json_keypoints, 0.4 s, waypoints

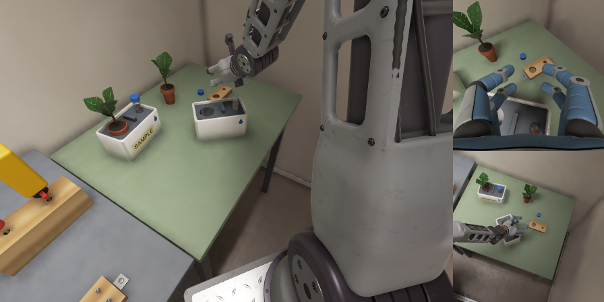R 934 -54 171, 79 7 -60, 9 -100 1, 45, tips 18 -30 147, 18 31 147, -18 31 147, -18 -30 147. Base. Camera 300 163 539, 62 -23 -75, -34 -94 0
{"arm": {"points": [838.5, -61.7, 243.5, 930.8, -21.4, 170.6, 936.7, -86.3, 171.3], "thumb": [18.4, -30.4, 146.9], "index": [18.4, 30.7, 146.9], "middle": [-18.4, 30.7, 146.7], "ring": [-18.4, -30.1, 146.8]}, "base": [0.0, 0.0, 0.000]}

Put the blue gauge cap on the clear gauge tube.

{"arm": {"points": [980.6, -48.9, 179.1, 1060.8, 7.5, 102.4, 1078.9, -56.0, 103.2], "thumb": [18.4, -30.8, 146.8], "index": [18.4, 31.4, 146.9], "middle": [-18.4, 31.4, 146.6], "ring": [-18.4, -30.6, 146.7]}}
